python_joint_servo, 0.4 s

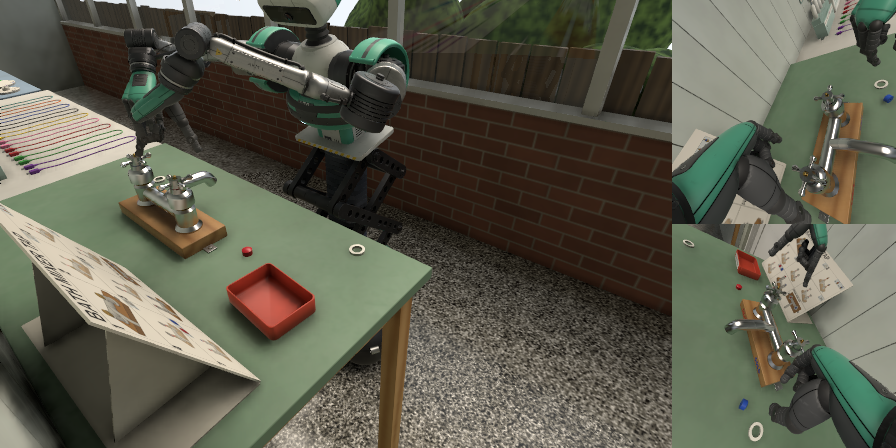R joints 106 65 -75 112 96 -70 4, 508 -176 1016, 0 -1 -100, 71 70 -1, 18, tips 15 24 124, 15 70 125, 6 44 74, -10 40 66, -21 39 59. L joints 107 35 -70 79 90 -77 1, 616 90 1067, 0 0 -100, -71 70 0, 70, tips 16 12 123, 15 -102 125, 6 -43 74, -10 -40 66, -21 -39 60. Torso joints 185. Base. Camera 943 839 1380, -61 -56 -56, -66 75 -4
right.servo_j([1.847, 1.136, -1.317, 1.955, 1.683, -1.221, 0.065])
right.gripper.move(0.018)
right.move_thumb(0.015, 0.024, 0.124)
right.move_index(0.015, 0.070, 0.125)
right.move_middle(0.006, 0.044, 0.074)
right.move_ring(-0.010, 0.040, 0.066)
right.move_little(-0.021, 0.039, 0.059)
left.servo_j([1.869, 0.612, -1.223, 1.383, 1.574, -1.339, 0.009])
left.gripper.move(0.070)
left.move_thumb(0.016, 0.012, 0.123)
left.move_index(0.015, -0.102, 0.125)
left.move_middle(0.006, -0.043, 0.074)
left.move_ring(-0.010, -0.040, 0.066)
left.move_little(-0.021, -0.039, 0.060)
torso.move(0.185)
base.move(0.000, 0.000, 0.000)

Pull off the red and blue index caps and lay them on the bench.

right.servo_j([1.760, 1.170, -1.349, 2.001, 1.615, -1.129, 0.062])
right.gripper.move(0.025)
right.move_thumb(0.015, 0.019, 0.124)
right.move_index(0.015, 0.075, 0.125)
right.move_middle(0.006, 0.043, 0.074)
left.servo_j([1.869, 0.611, -1.223, 1.382, 1.574, -1.339, 0.008])
left.gripper.move(0.071)
left.move_thumb(0.015, 0.012, 0.123)
left.move_index(0.016, -0.106, 0.123)
left.move_middle(0.006, -0.044, 0.075)
